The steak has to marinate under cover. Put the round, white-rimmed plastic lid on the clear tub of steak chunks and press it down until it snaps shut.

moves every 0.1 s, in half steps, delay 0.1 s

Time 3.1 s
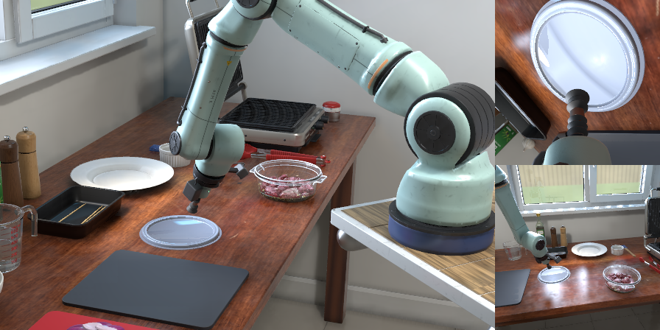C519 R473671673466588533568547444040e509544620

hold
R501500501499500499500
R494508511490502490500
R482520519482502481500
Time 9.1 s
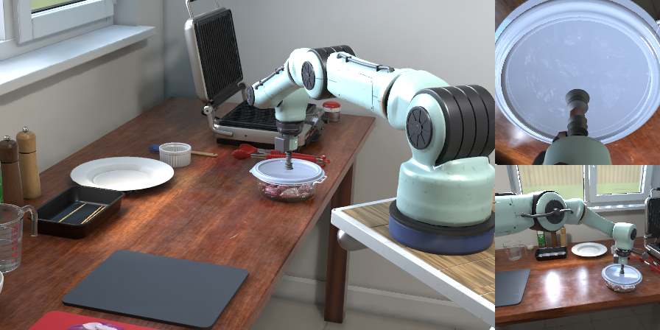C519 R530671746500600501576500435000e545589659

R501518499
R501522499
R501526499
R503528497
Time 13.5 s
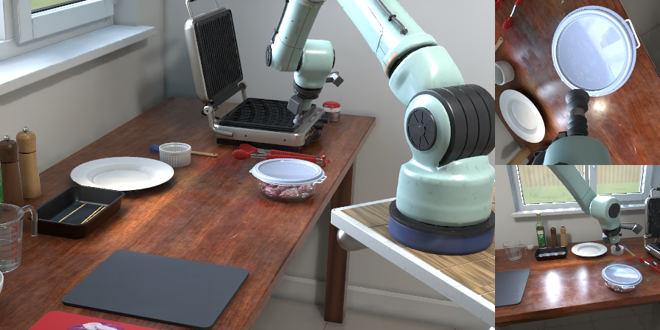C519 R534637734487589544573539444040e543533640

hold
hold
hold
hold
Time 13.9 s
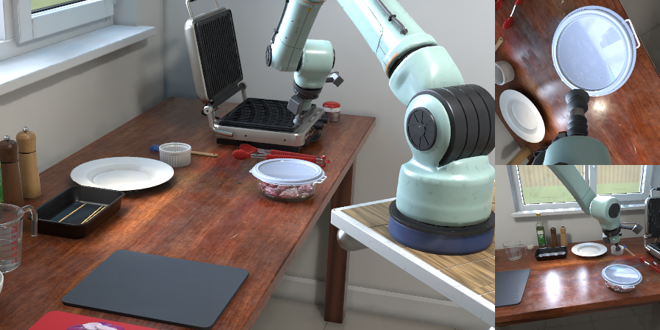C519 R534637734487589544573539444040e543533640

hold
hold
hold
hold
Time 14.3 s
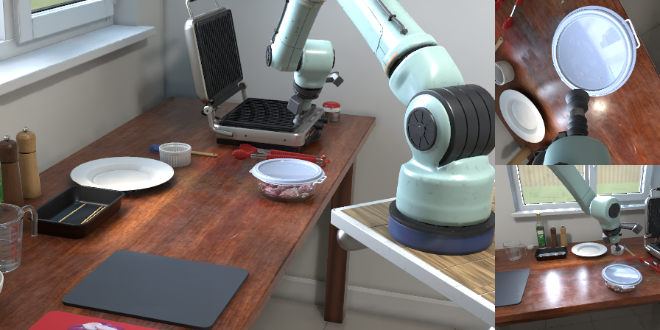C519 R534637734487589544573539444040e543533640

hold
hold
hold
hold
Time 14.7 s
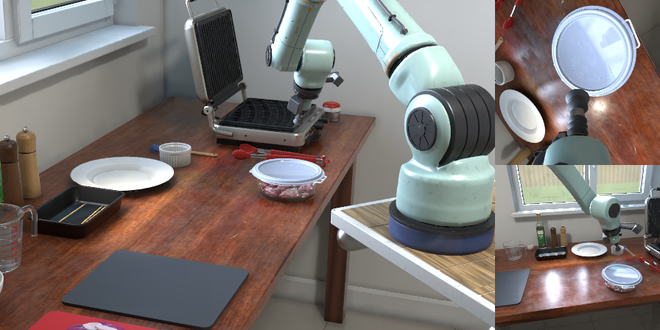C519 R534637734487589544573539444040e543533640

hold
hold
hold
hold
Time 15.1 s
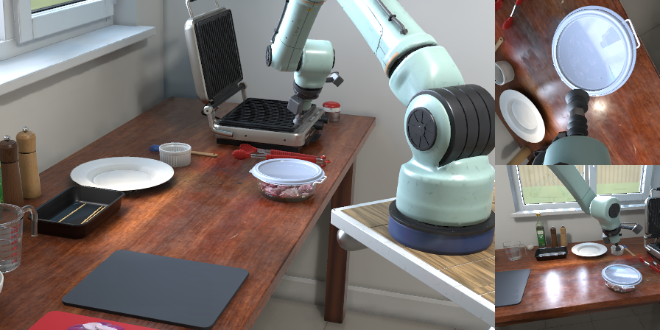C519 R534637734487589544573539444040e543533640

hold
hold
hold
hold
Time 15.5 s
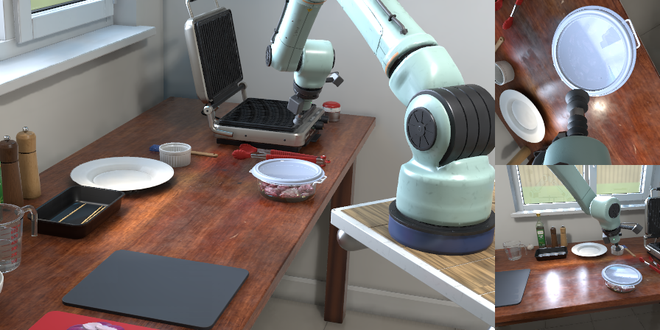C519 R534637734487589544573539444040e543533640

hold
hold
hold
hold
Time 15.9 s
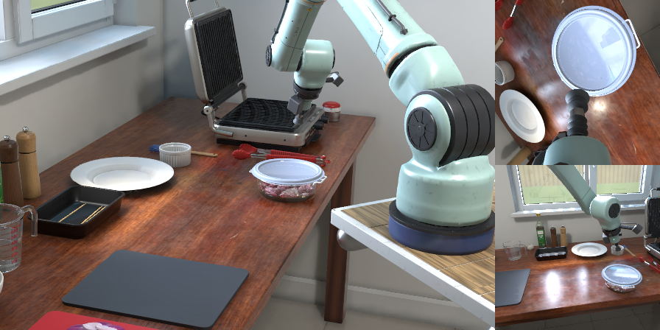C519 R534637734487589544573539444040e543533640

hold
hold
hold
hold
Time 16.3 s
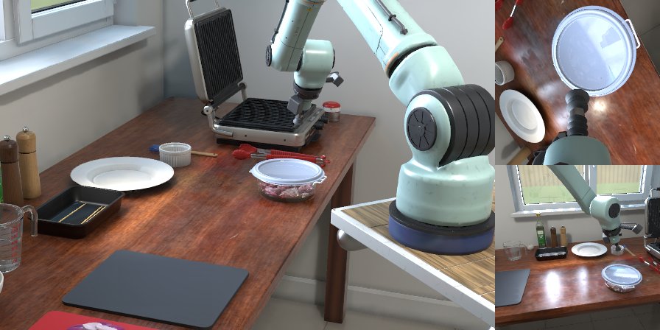C519 R534637734487589544573539444040e543533640

hold
hold
hold
hold
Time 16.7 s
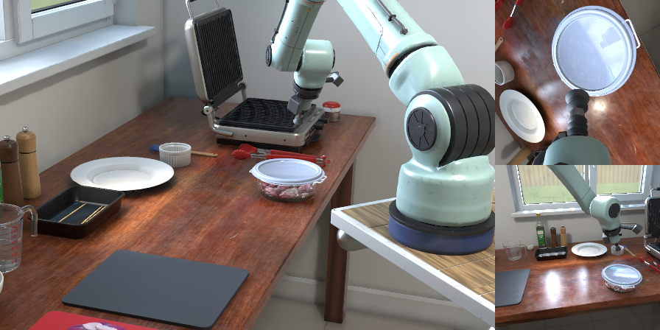C519 R534637734487589544573539444040e543533640

hold
hold
hold
hold
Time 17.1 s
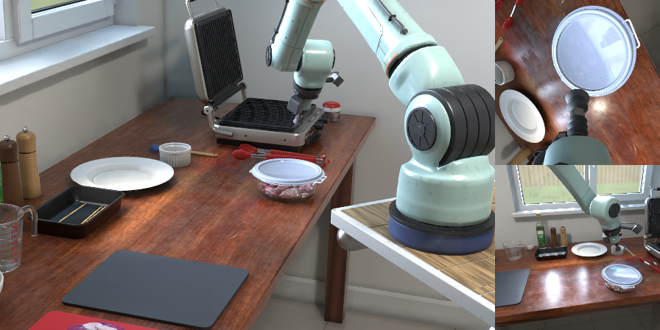C519 R534637734487589544573539444040e543533640

hold
hold
hold
hold
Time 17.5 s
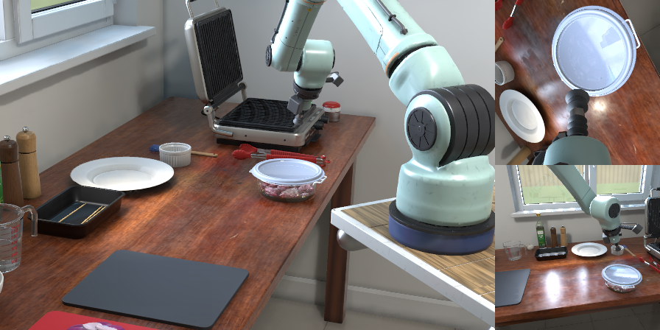C519 R534637734487589544573539444040e543533640

hold
hold
hold
hold
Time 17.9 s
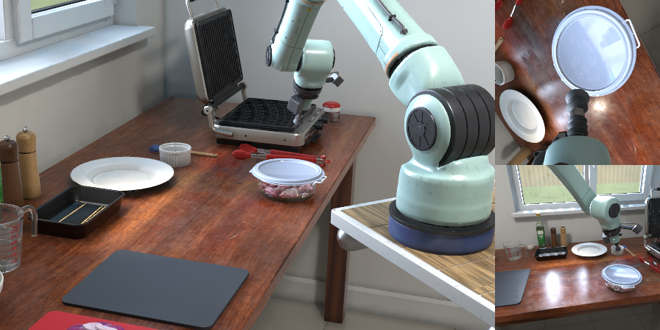C519 R534637734487589544573539444040e543533640

hold
hold
hold
hold
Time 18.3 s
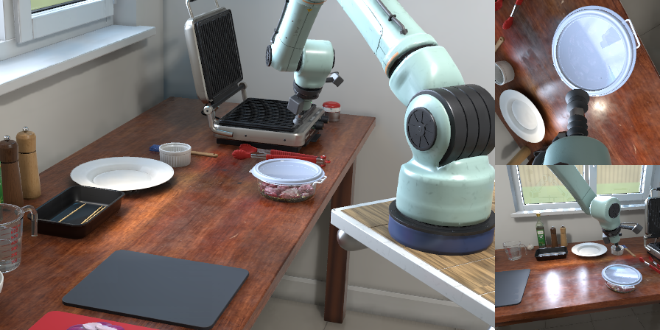C519 R534637734487589544573539444040e543533640

hold
hold
hold
hold
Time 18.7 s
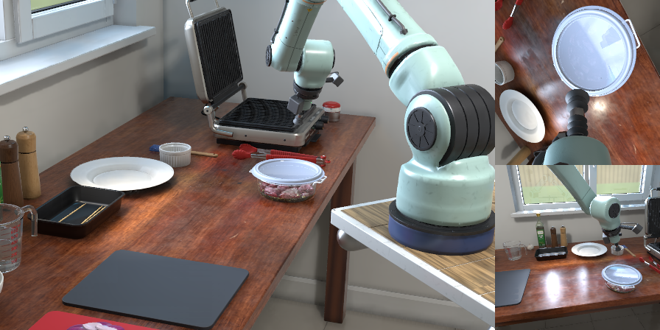C519 R534637734487589544573539444040e543533640

hold
hold
hold
hold
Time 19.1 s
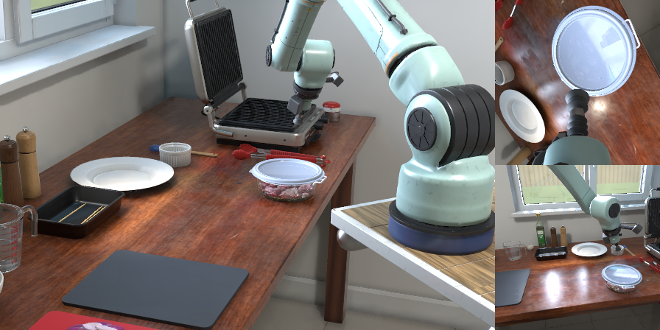C519 R534637734487589544573539444040e543533640

done
